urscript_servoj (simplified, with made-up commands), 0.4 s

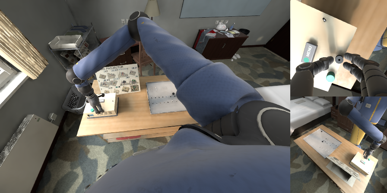R joints 95 5 -116 98 -64 1 3, 664 131 926, 0 0 -100, -100 1 0, 28, tips 0 -26 176, 15 25 178, -15 24 178. Torso joints 838. Base. Head -26 53. Camera 125 -34 1645, 54 -26 -80, -43 -90 0
servoj([1.6556, 0.0871, -2.0306, 1.7190, -1.1144, 0.0116, 0.0546])
rq_move(208)
set_thumb([0.000, -0.026, 0.176])
set_index([0.015, 0.025, 0.178])
set_middle([-0.015, 0.024, 0.178])
set_torso([0.838])
set_base([0.000, 0.000, 0.0000])
set_head([-0.4455, 0.9201])

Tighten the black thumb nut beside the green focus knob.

servoj([1.7335, 0.0444, -2.1369, 1.7312, -0.9947, 0.0702, -0.7455])
set_middle([-0.015, 0.024, 0.177])
